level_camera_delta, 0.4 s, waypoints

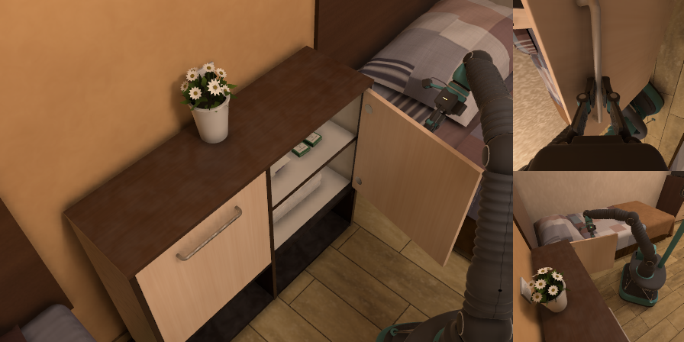R 430 1086 1085, -57 71 -41, 58 71 41, 9. Camera 1263, -4 75 66, 100 5 0

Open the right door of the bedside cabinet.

R500500500500500500516
